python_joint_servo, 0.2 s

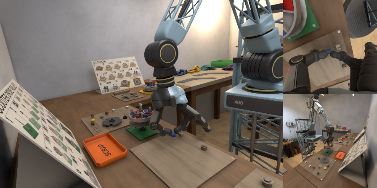R joints 26 21 8 125 -1 41 -162, 519 -150 25, -9 7 -99, -81 57 11, 5, tips 0 -18 158, 30 111 168, 0 11 161, -30 110 168. Torso joints 389. Base. Camera 950 187 321, -64 -73 -26, -73 67 -9
arm.servo_j([0.451, 0.361, 0.133, 2.180, -0.017, 0.711, -2.836])
arm.gripper.move(0.005)
arm.move_thumb(0.000, -0.018, 0.158)
arm.move_index(0.030, 0.111, 0.168)
arm.move_middle(0.000, 0.011, 0.161)
arm.move_ring(-0.030, 0.110, 0.168)
torso.move(0.389)
base.move(0.000, 0.000, 0.000)

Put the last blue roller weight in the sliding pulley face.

arm.servo_j([0.453, 0.299, 0.134, 2.159, -0.020, 0.792, -2.823])
arm.gripper.move(0.000)
arm.move_thumb(0.000, -0.012, 0.155)
arm.move_index(0.030, 0.103, 0.173)
arm.move_middle(0.000, 0.002, 0.156)
arm.move_ring(-0.030, 0.102, 0.173)
